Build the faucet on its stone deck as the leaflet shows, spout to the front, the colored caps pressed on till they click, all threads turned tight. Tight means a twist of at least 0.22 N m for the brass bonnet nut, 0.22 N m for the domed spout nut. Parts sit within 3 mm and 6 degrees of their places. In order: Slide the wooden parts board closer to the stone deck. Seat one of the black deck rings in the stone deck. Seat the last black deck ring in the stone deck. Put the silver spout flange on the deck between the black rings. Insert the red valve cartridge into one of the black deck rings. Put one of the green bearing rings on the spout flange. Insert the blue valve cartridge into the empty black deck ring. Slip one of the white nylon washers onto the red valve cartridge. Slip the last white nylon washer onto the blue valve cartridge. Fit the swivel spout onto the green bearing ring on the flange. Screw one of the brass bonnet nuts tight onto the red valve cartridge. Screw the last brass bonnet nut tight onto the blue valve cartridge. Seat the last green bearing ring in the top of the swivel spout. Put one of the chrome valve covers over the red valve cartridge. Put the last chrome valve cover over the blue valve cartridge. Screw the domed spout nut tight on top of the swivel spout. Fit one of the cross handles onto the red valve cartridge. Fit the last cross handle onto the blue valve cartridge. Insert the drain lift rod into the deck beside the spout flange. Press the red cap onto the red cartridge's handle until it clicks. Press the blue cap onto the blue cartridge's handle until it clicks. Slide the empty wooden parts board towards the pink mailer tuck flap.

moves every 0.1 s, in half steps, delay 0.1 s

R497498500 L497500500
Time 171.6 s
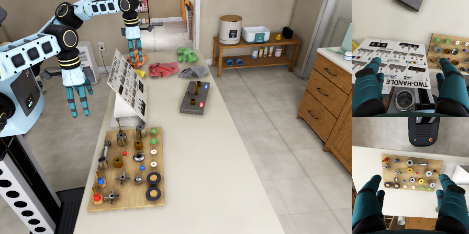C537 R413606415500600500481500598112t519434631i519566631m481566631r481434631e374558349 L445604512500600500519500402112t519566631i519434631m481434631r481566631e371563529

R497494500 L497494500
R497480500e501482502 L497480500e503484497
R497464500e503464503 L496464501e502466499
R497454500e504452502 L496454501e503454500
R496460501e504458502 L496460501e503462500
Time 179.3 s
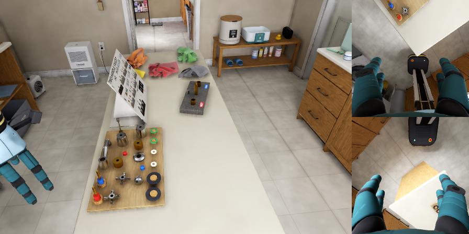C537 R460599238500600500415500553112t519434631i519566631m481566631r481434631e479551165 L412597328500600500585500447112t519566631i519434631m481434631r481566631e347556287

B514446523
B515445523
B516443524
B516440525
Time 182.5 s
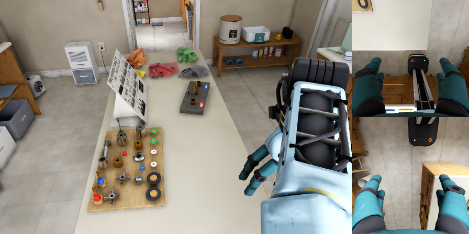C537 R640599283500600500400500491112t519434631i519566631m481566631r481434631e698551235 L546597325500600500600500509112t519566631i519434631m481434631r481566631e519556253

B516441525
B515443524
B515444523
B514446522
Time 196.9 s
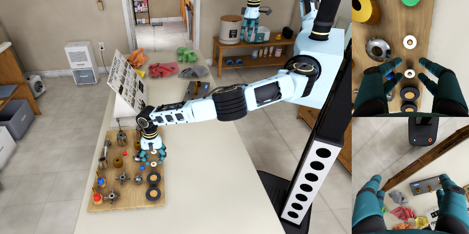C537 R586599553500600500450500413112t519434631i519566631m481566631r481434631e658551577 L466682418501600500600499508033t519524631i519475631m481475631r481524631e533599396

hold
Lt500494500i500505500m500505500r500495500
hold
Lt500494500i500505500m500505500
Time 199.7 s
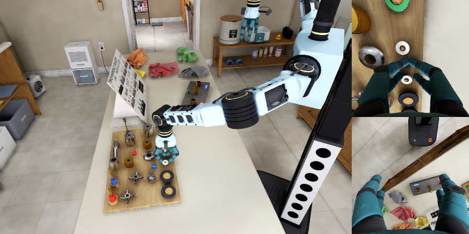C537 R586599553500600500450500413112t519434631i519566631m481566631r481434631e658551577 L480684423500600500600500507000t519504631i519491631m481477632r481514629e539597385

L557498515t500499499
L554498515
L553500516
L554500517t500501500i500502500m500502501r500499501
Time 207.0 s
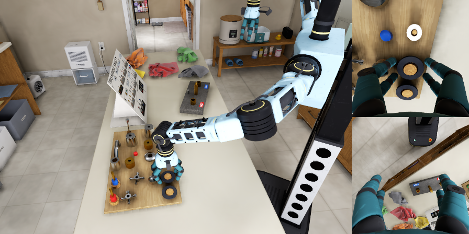C537 R586599553500600500450500413112t519434631i519566631m481566631r481434631e658550578 L481684397500600500598500522055t519536631i519465631m481465631r481535631e548598375

hold
Lt500495500i500505500m500505500r500495500
Lt500495500i500505500m500505500r500495500
Lt500496500i500505500m500505500r500495500
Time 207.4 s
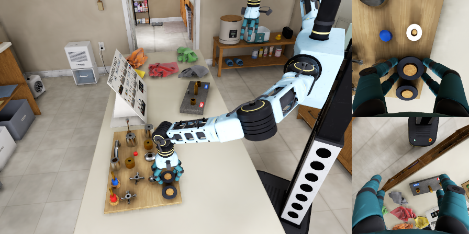C537 R586599553500600500450500413112t519434631i519566631m481566631r481434631e658550578 L481684397500600500598500522047t519531631i519468631m481469631r481531631e548598375

Lt500495500i500505500m500505500r500495500
Lt500501500i500505500m500501500r500495500
Lt500497500i500505499m500506499r500495499
Lt500489497i500518495m500519495r500483495
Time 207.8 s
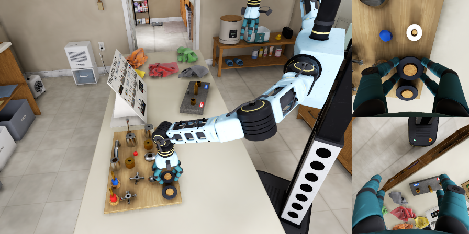C537 R586599553500600500450500413112t519434631i519566631m481566631r481434631e658550578 L481684397500600500598500522041t519528631i519472631m481471631r481528631e548598375

Lt500480494i500529490m500530489r500471489
L504498502t500478492i500532487m500533486r500468486
L510498502t500479493
L518498506500498500500r500469487
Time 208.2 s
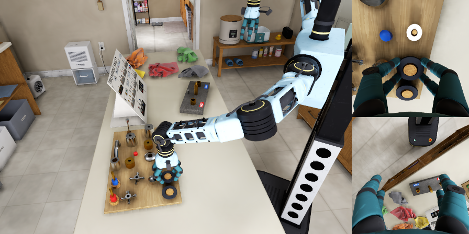C537 R586599553500600500450500413112t519434631i519566631m481566631r481434631e658550578 L481684397500600500598500522037t519526630i519474631m481474631r481525631e548598375

L529498507500496500500
L540498511500492500500
L550498513500490500500
L554498515500488500500
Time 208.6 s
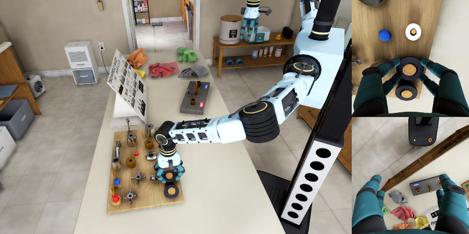C537 R585599553500600500450500413112t519434631i519566631m481566631r481434631e658550578 L484684398500600500597500524036t519526630i519473631m481473631r481525631e550598373

L556498513502486499500
L554498512502486499500
L554498512502486499500
L554498512499486498500
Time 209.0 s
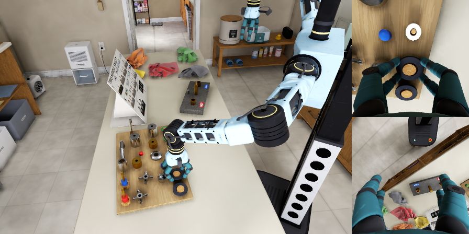C537 R586599553500600500450500413112t519434631i519566631m481566631r481434631e658550578 L491684400499600500595501531036t519526630i519473631m481473631r481525631e555599369

L556498513499486498500
L556498513500488500500e533508483
L556498513502488499500e534512482
L556498513502488499500
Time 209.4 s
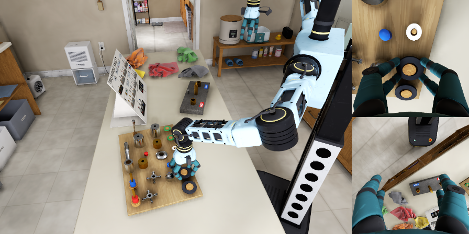C537 R586599553500600500450500413112t519434631i519566631m481566631r481434631e658550578 L499684402499600500593501537036t519526630i519473631m481473631r481525631e560599366

L556498513500488497500
L556498513500488497500
L556498513500490500500
L556498513500490500500
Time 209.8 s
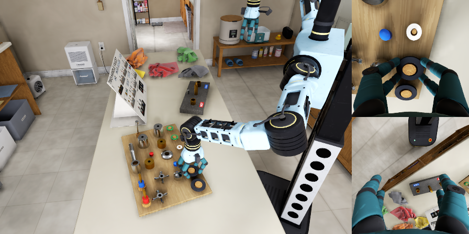C537 R586599553500600500450500413112t519434631i519566631m481566631r481434631e658551577 L506684404500600500590500543036t519526630i519473631m481473631r481525631e565601363

L556498513500490500500
L556498513500488497500
L556498513500488497500
L553498513502490499500
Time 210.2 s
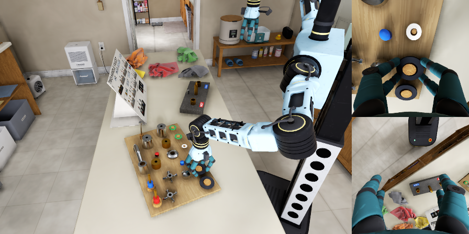C537 R586599553500600500450500413112t519434631i519566631m481566631r481434631e658551577 L514684406499600500588501548036t519526630i519473631m481473631r481525631e569601361

L547498510500492500500
L539498509500494500500
L529498507
L519498505t499485496i501525491m501525491r501477492
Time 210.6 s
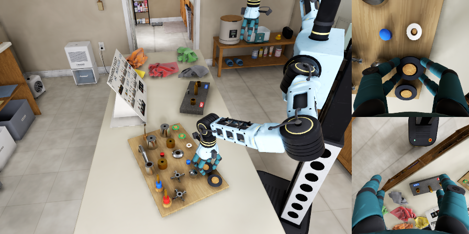C537 R586599553500600500450500413112t519434631i519566631m481566631r481434631e658551577 L520684408499600500585500552036t519526630i519473631m481473631r481525631e573602359

L514500504t500495499i500509498m500509498r500492498
Lt500501500i500499500m500499500r500501500
Lt500503500i500497500m500497500r500503500
Lt500506500i500496500m500496500r500506500
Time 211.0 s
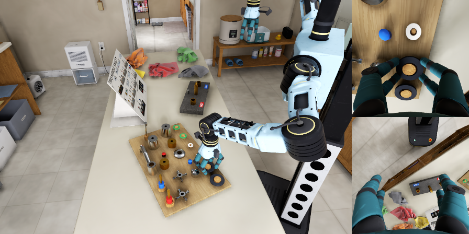C537 R586599553500600500450500413112t519434631i519566631m481566631r481434631e658551577 L522684409500600500585500553038t519526630i519472631m481472631r481525631e574602359

Lt500509501i500494500m500493500r500510501
L504498499t499507501i500495500m500493500
Li500496500m500496500
L502494499i500499500m500499500r500502500
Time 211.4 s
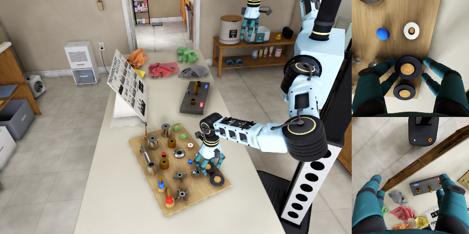C537 R586599553500600500450500413112t519434631i519566631m481566631r481434631e658551577 L523684409500600500585500553052t519533631i519465631m481466631r481532631e574602359

L503474500
L503450500i500501500
L503438500e523510494
L501438502e517510496
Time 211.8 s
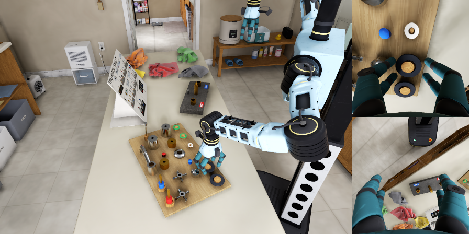C537 R586599553500600500450500413112t519434631i519566631m481566631r481434631e658551577 L523681409500600500585500553056t518535631i519463631m481464631r481535631e575602359

L501456502e509504498
L503474500e503502500
hold
hold
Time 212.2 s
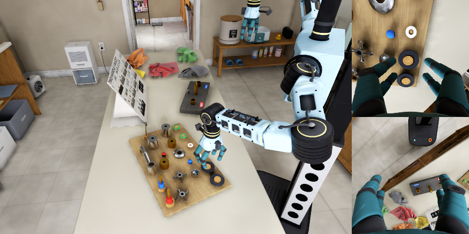C537 R586599553500600500450500413112t519434631i519566631m481566631r481434631e658551577 L523674409500600500585500553056t518535631i519464631m481464631r481535631e578602358

hold
hold
L510488478500496500500t500502500i500499500m500499500r500502500
L518478453500492500500
L529470426500488500500t500501500
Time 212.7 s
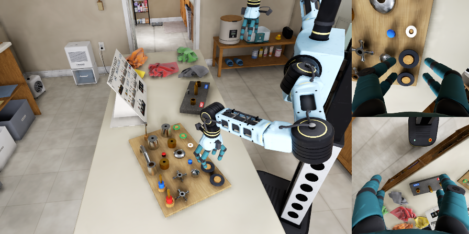C537 R586599553500600500450500413112t519434631i519566631m481566631r481434631e658551577 L523673409500600500585500553056t518536631i519464631m481464631r481535631e579603358

L535470414500486500500
L532492423500488500500
L525518443e553508498
L514530467499494498500e527506498
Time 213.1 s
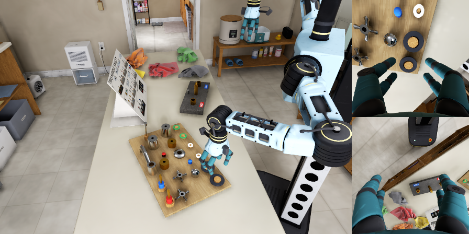C537 R586599553500600500450500413112t519434631i519566631m481566631r481434631e658551577 L527669398500600501581500558058t518537631i519463631m481463631r481537631e592603356

L507530484
L503518495
L502512499
hold
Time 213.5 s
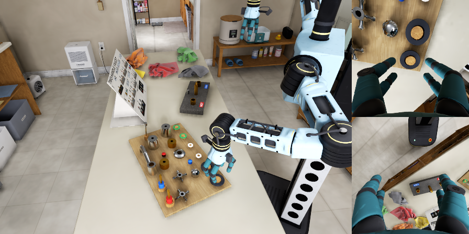C537 R586599553500600500450500413112t519434631i519566631m481566631r481434631e658551577 L529673392501600500579499561058t518537631i519463631m481463631r481537631e595604356

hold
hold
L503498500
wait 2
L503522500
L503546500
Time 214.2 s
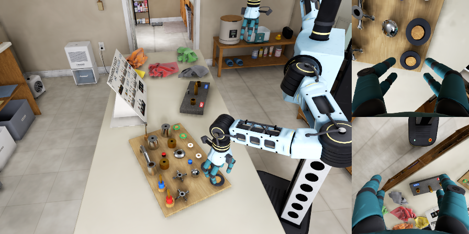C537 R586599553500600500450500413112t519434631i519566631m481566631r481434631e658551577 L529674392501600500579499561058t518537631i519463631m481463631r481537631e594604356

L503558500
L503554500500502503500
L503536500
hold
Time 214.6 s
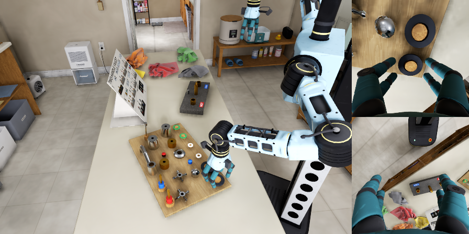C537 R586599553500600500450500413112t519434631i519566631m481566631r481434631e658551577 L529682392501600500579500561058t518537631i519463631m481463631r481537631e592604356

hold
Lt500495500i500505500m500505500r500495500
L503498500
Lt500495500i500505500
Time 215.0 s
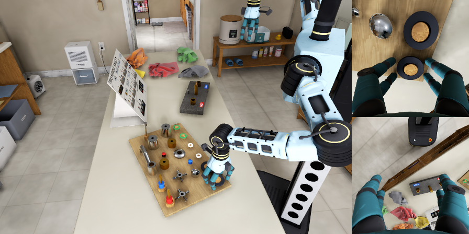C537 R586599553500600500450500413112t519434631i519566631m481566631r481434631e658551577 L529684392500600500580500560058t518537631i519463631m481463631r481537631e592604356

Lt500495500i500505500m500505500r500495500
Lt500495500i500505500m500505500r500495500
Lt500495500i500505500m500505500r500495500
Lt500499500i500505500m500506500r500494500
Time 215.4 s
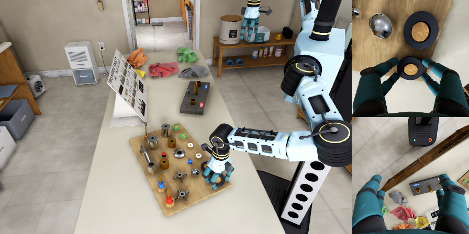C537 R586599553500600500450500413112t519434631i519566631m481566631r481434631e658551577 L529684392500600500580500560045t518530631i519469631m481469631r481531631e592604356

Lt500501500i500505500m500501500r500494500
Lt500499499i500502499m500502499r500498499
Lt500494499i500506498m500507498r500494498
L503496500t500492499i500508498m500510498r500491498
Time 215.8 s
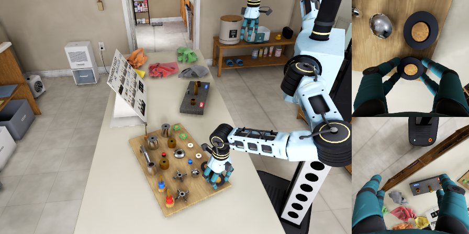C537 R586599553500600500450500413112t519434631i519566631m481566631r481434631e658551577 L529684392500600500580500560041t518530631i519473631m481471632r481528632e592604356

L503484500r500491498e504506502
L501468502t500494499e508504501
L501450507e513504500
L501440517t500495499i500508498e506502500
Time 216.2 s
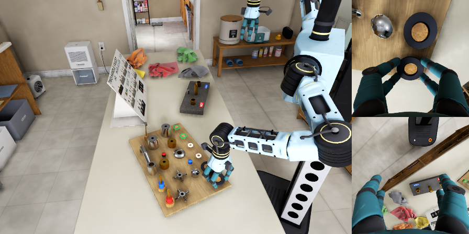C537 R586599553500600500450500413112t519434631i519566631m481566631r481434631e658551577 L529682392500600500580500561038t519527631i519473631m481472631r481527631e593604356

L497444547500498500500e478500502
L493456582e443496506
L489472614e411498512
L486480632499498498500
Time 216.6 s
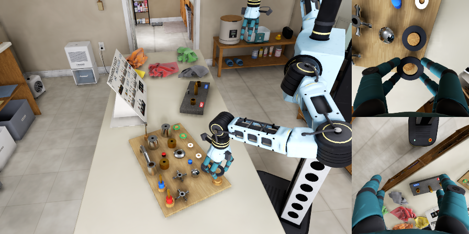C537 R586599553500600500450500413112t519434631i519566631m481566631r481434631e658550577 L529674396499600500579500561038t519527631i519473631m481472631r481527631e591604356

L486486642
L486486645500498500500
L486486648
L486486648503498500500
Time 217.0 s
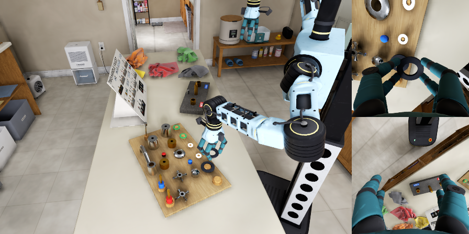C537 R586599553500600500450500413112t519434631i519566631m481566631r481434631e658550578 L525671419500600499579501562038t519527631i519473631m481472631r481527631e571602360

L486488648
L486488648503496500500
L486488648
L487486649
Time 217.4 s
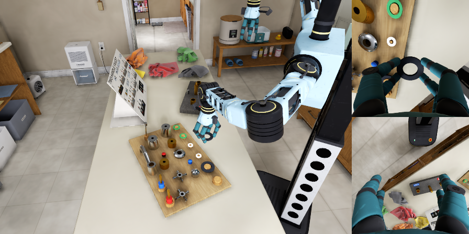C537 R586599553500600500450500413112t519434631i519566631m481566631r481434631e658550577 L523669439500600499578501562038t519527631i519473631m481472631r481527631e549596373

L487486649e415472632
L487488649503498500500e428472639
L484486649e442480640
L484486649e455488642
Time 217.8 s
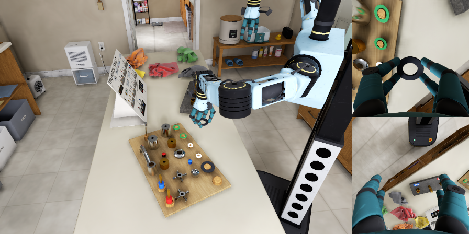C537 R586599553500600500450500413112t519434631i519566631m481566631r481434631e658551577 L520667465500600499577500563038t519527631i519473631m481472631r481527631e534592394

L484486649501498502500e468494642
L484488649501498502500e479500646
L484488649e492502645
L486488648503496500500
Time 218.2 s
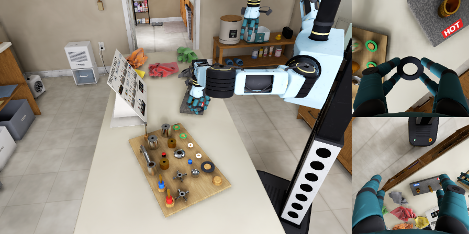C537 R586599553500600500450500413112t519434631i519566631m481566631r481434631e658551577 L517666486500600499577501564038t519527631i519473631m481472631r481527631e528590416

L486490645
L487496634
L489516606
L492536572
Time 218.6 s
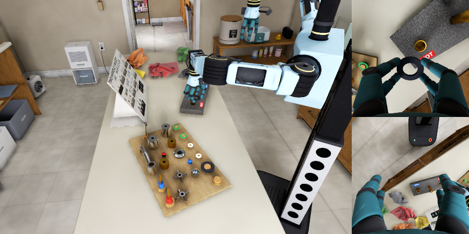C537 R586599554500600500450500413112t519434631i519566631m481566631r481434631e658551577 L515664509501600499576500565038t519527631i519473631m481472631r481527631e529592439

L497542539
L497536515503500503500
L497522503
L499512498
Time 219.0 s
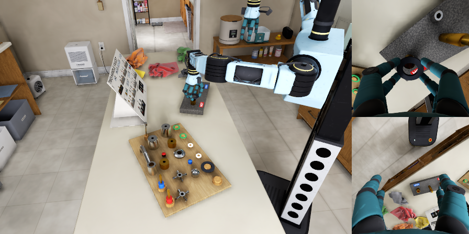C537 R586599554500600500450500413112t519434631i519566631m481566631r481434631e659551577 L513670521501600499575500566038t519527631i519473631m481472631r481527631e532596449

hold
hold
hold
hold
